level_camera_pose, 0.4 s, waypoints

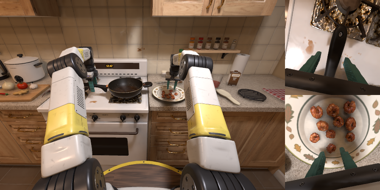R 231 467 915, 4 94 35, -99 0 11, 42. L -360 432 847, -5 99 16, -4 -16 99, 65. Camera 516, 0 51 86, 100 0 0
R558617479504594535401500511042 L410608462495599516496484599065

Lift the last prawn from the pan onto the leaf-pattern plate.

R557602470504594535401499511071 L410608462496599516496484599065
